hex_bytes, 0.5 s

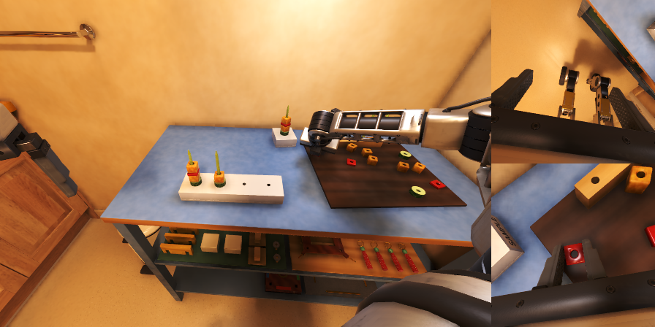R 260 412 554, 29 79 54, 88 0 -47, 27. L -310 205 160, 0 100 0, 90 0 44, 110. Camera 1259, 0 65 76, 100 0 0

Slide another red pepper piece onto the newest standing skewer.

8346643D887080277EC27800800800800800800000
